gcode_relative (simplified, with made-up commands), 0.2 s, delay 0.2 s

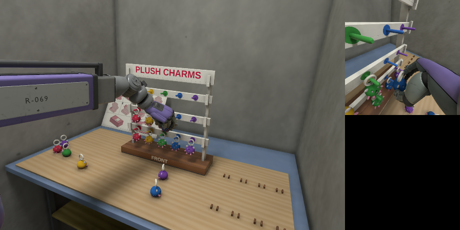R 714 -92 213, 44 13 -89, 28 -96 0, 31, tips 14 24 121, 24 71 123, 6 70 122, -8 29 65, -17 31 57. Base. Camera 16 -500 515, 84 46 -30, 49 -87 4

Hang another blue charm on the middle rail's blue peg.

G91 G1 X8.8 Y-0.8 Z-1.6 A0.0 B0.0 C0.0 S16.5
